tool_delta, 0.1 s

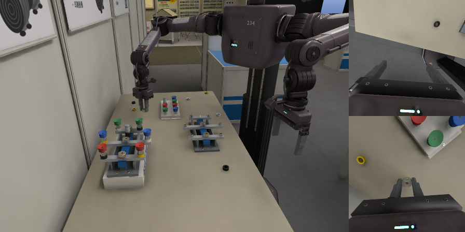R -180 541 1216, 0 100 1, 82 0 -57, 26. L 357 419 663, 0 100 0, -20 0 98, 110. Base. Camera 609, -1 44 90, 100 2 0

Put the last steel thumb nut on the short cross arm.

R514543491499499470475 L500500500500500500500 B500500500
